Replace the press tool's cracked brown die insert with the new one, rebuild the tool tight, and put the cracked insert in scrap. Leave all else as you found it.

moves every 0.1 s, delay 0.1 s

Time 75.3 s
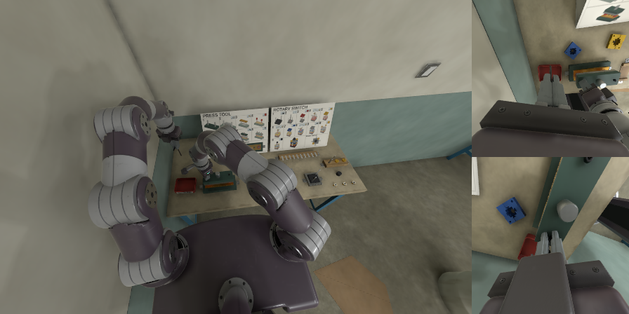C555 R457698348500600500577500436009e489587316 L423661372500600500598500481004e434567313

R502499499499444500500
R502499499500445500500
R502499499500444500500
R502499499500445500500
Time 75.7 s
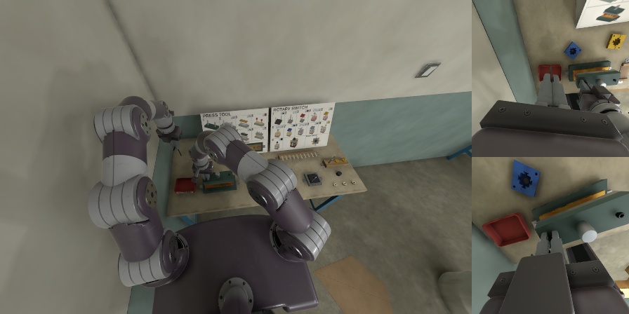C555 R457698348501600500599499512009e488587316 L423661372500600500598500481004e434567313

R502499499500444500500
R502499499500444500500
R502499499499444500500
R502499499499445500500
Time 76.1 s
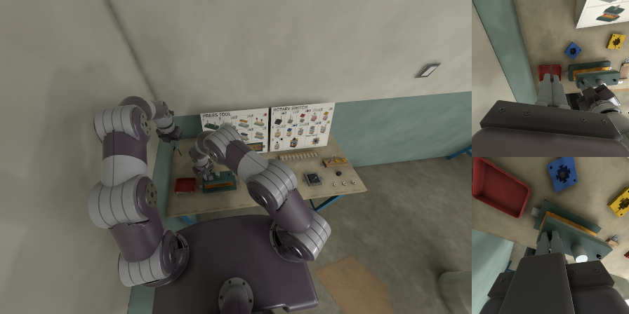C555 R457698348501600500558500581009e488587315 L423661372500600500598500481004e434567313

R502499499500445500500
R501499499500445500500
R501499499500445500500
R501499499500445500500
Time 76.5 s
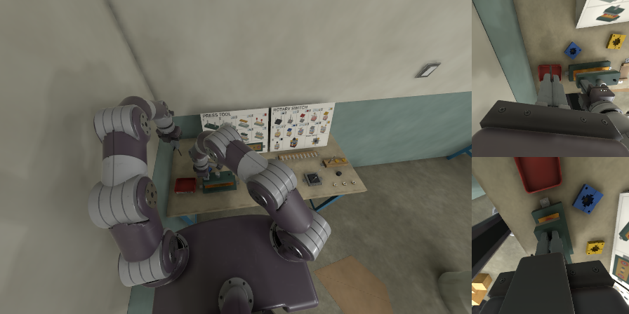C555 R457698348501600500481500598009e488587315 L423661372500600500598500481004e434567313

R501499499500444501500
R501499499500444501500
R501499499500445500500
R501499499500444500500
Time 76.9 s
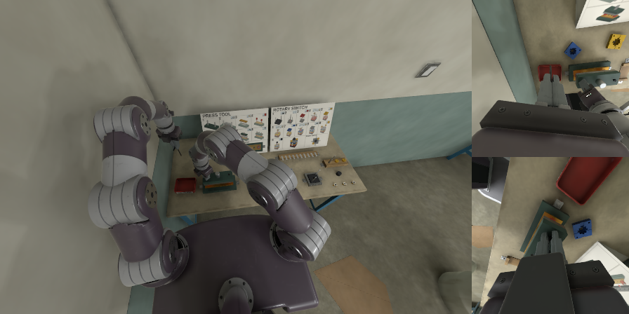C555 R457698348501600501410500544009e488587315 L423661372500600500598500481004e434567313

R501499499500445500500
R501499499500445501500
R501499499500445501500
R501499499500448500500
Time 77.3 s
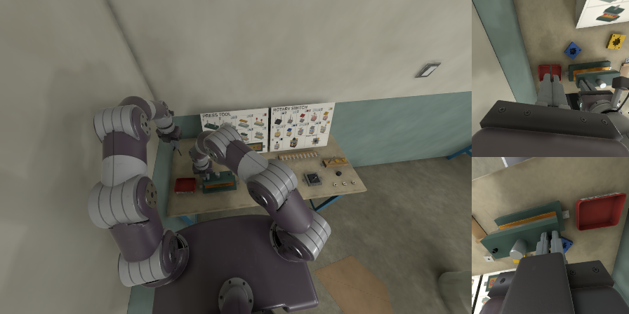C555 R457698348500600501403500475009e488587315 L423661372500600500598500481004e434567313

R502499499500467500500
R502499499500488500510
R502500499500498500509
R501499499
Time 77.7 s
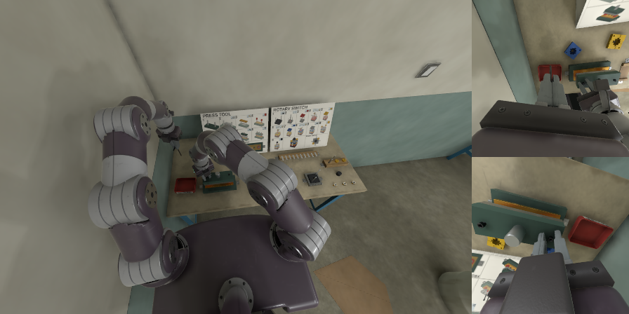C555 R457698348500600501415501447018e489587315 L423661372500600500598500481004e434567313

hold
hold
hold
R501499499500523500500
R501499499500545500500
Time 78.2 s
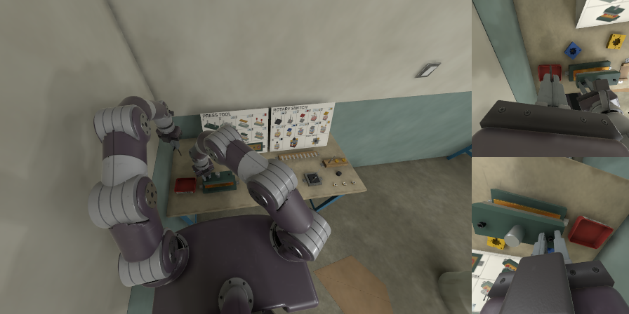C555 R457698348500600500405500468018e488587315 L423661372500600500598500481004e434567313

R501499499500555500500
R501500499500555500500
R501500499501555500500
R502499499501556500500
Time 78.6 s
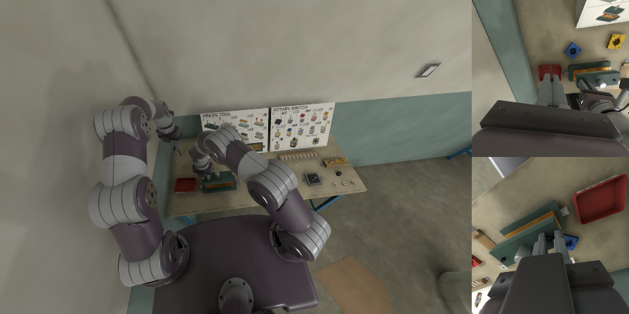C555 R457698348500600501407500537018e488587315 L423661372500600500598500481004e434567313

R502499499500555500500
R501499500500556500500
R501499500500556500500
R501499499500555500500
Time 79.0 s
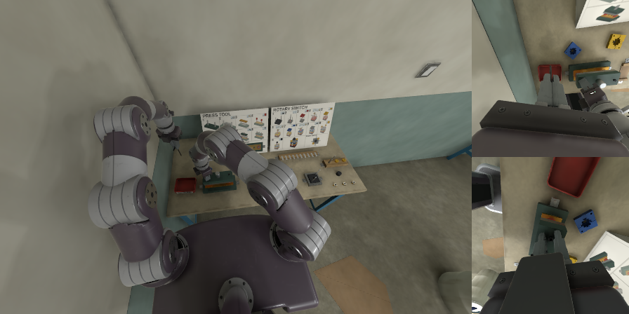C555 R457698348500600501464500593018e488587315 L423661372500600500598500481004e434567313

R501499499500555500500
R501499499500556500500
R501499499501556500500
R501499499501555500500
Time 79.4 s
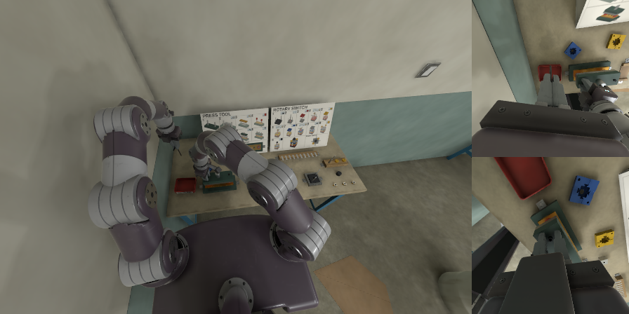C555 R457698348501600501543499590018e488587315 L423661372500600500598500481004e434567313

R501499499500555500500
R502499499500555500500
R502499499500555500500
R501499499500556500500
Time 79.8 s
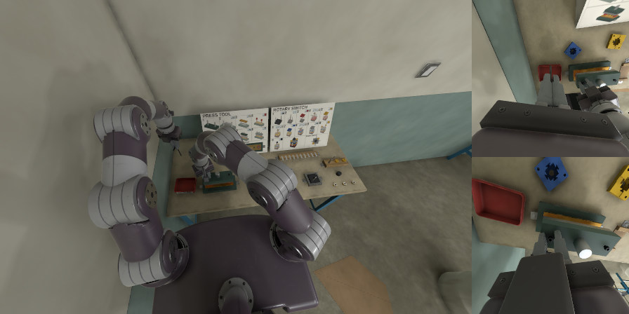C555 R457698348501600500595499530018e488588315 L423661372500600500598500481004e434567313

R501499499500555501500
R501499499501555501500
R501499499501555500500
R501499499500555500500e498499503 Le500502501
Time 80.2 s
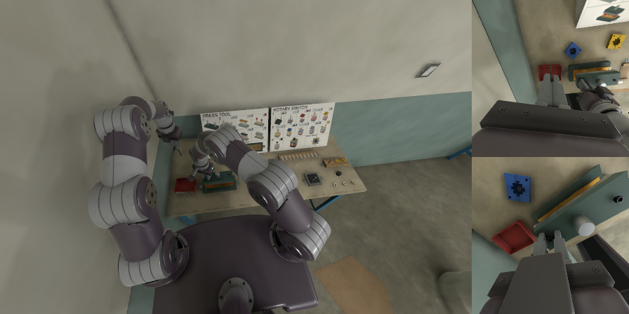C555 R457698348501600500582500443018e488588315 L423661372500600500598500481004e434567313

R501499499500555500500
R501499499500555500500
R501499499501555500500
R501499499501556500500
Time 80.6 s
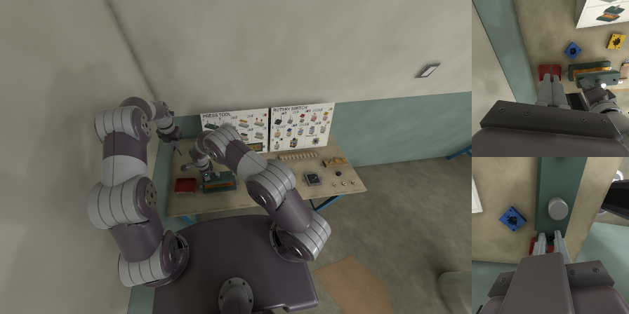C555 R457699348501600500525500403018e488587316 L423661372500600500598500481004e434567313

R501499499500556500500
R501499499500552501500
R501499499501532500500
R501499499501512500500
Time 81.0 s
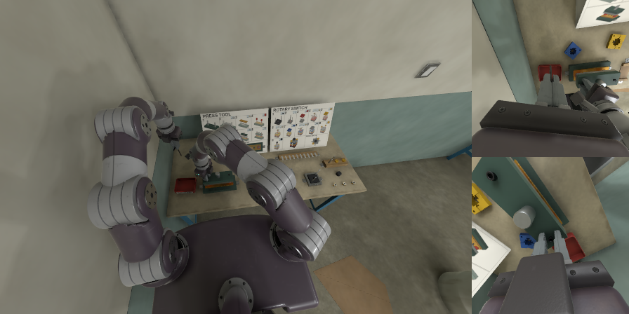C555 R457699348500600500458500409018e488587316 L423661372500600500598500481004e434567313

hold
R501499499500500500482
hold
hold
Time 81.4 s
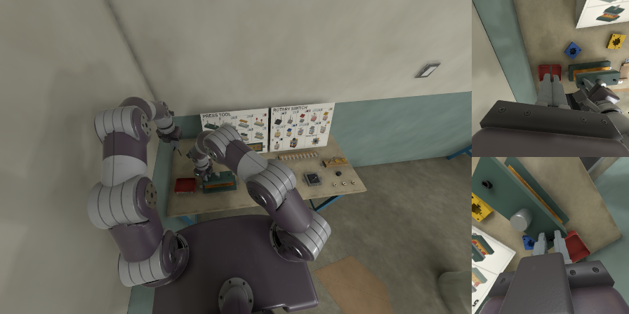C555 R457699348500600500456500410009e488587316 L423661372500600500598500481004e434567313

hold
R501499499500496500500
R501499499500477500500
R501499499500457500500
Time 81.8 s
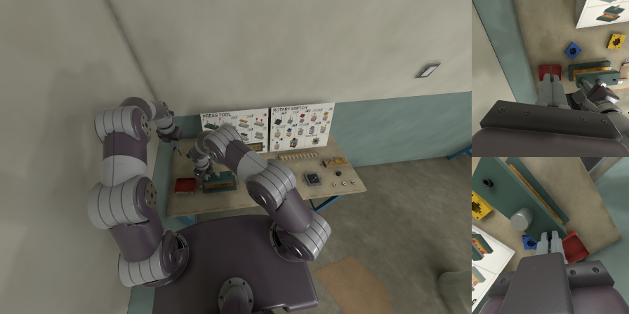C555 R457699348501600500469500405009e488587316 L423661372500600500598500481004e434567313

R501499499500447500500
R501499499499445500500
R501499499499445500500
R501499499499444500500
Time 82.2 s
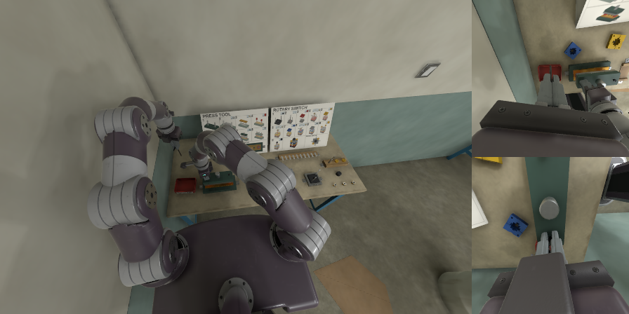C555 R457699348501600500546500411009e488587316 L423661372500600500598500481004e434567313

R501499499500444500500
R501499499500444500500
R501499499499445500500
R501499499499445500500
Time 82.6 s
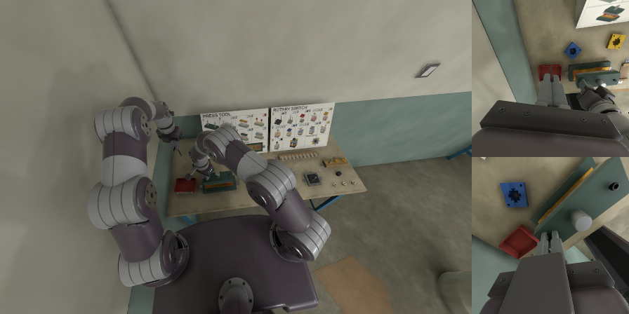C555 R457699348501600500596499473009e488587316 L423661372500600500598500481004e434567313

R501499499500444500500
R502499499500445500500
R502499499500445500500
R502499499500445500500
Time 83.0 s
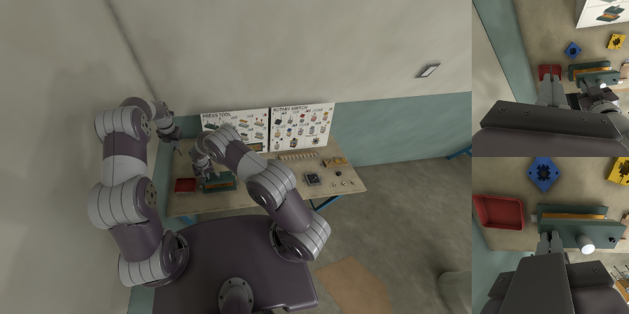C555 R457699348501600501586499552009e488587316 L423661372500600500598500481004e434567313

R502499499500444500500
R502499499500445500500
R502499499500444500500
R502499499500445499500
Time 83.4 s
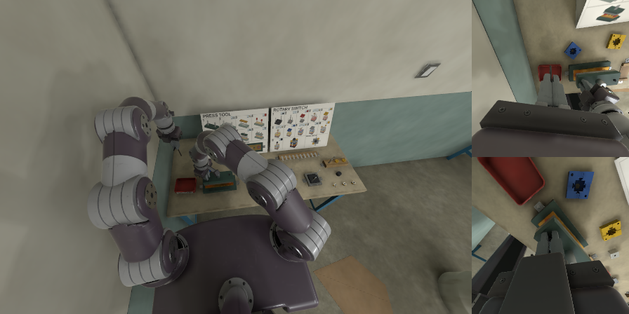C555 R457699348500600501520499598009e488587316 L423661372500600500598500481004e434567313

R502500499500445499500
R502500499500445500500
R502500499500444500500
R501499499500444500500
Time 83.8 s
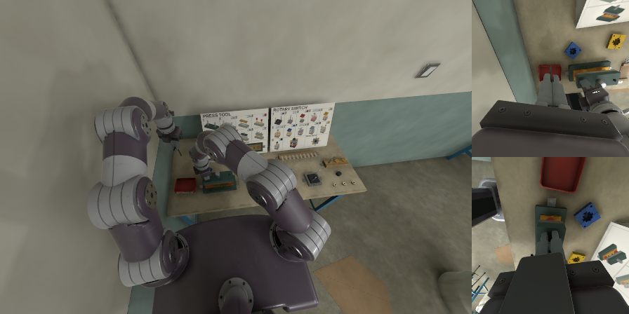C555 R457699348500600501443499582009e488587316 L423661372500600500598500481004e434567313

R501499499500444500500
R501500500500444500500
R501500499500445500500
R501499499500445500500
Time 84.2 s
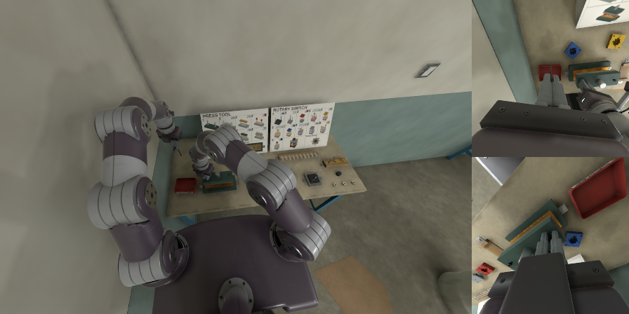C555 R457699348500600500401500514009e488587316 L423661372500600500598500481004e434567313

R502500499500445500500
R501500500500448501500
R501500499500467501500
R501499499500488500510
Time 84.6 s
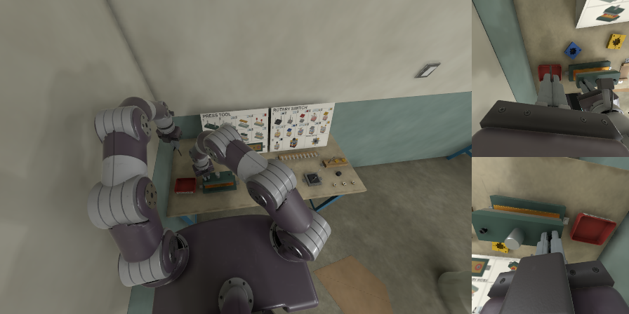C555 R457699348500600500415500447009e488587316 L423661372500600500598500481004e434567313

hold
hold
hold
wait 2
R502494499500508500500 Le500506499
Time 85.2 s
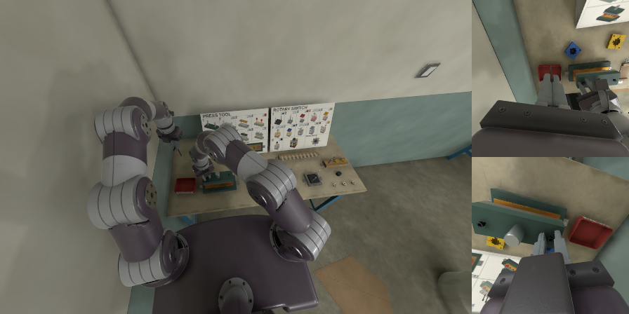C555 R457699348500600500415500447019e488587316 L423661372500600500598500481004e434567313

R501490499500518500500
R501491499500532500500
R501494500501544500500
R502497499500549500500
